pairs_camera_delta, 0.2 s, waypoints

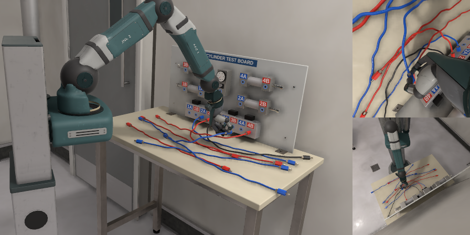R 219 68 1370, 69 72 -1, -40 39 83, 4, tips 17 33 107, 19 58 109, 7 45 63. Base. Camera 1396, 5 -95 -31

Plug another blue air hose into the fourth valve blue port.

position x=+18 y=+2 z=+54 rotation rx=-6.4 ry=-15.4 rz=-2.8 grip=-4 thumb thumb_x=+1 thumb_y=+14 thumb_z=-10 index index_x=+4 index_y=-20 index_z=-15 middle middle_x=+0 middle_y=+0 middle_z=+0 | base forward=+0 left=+0 turn_left=+0.0
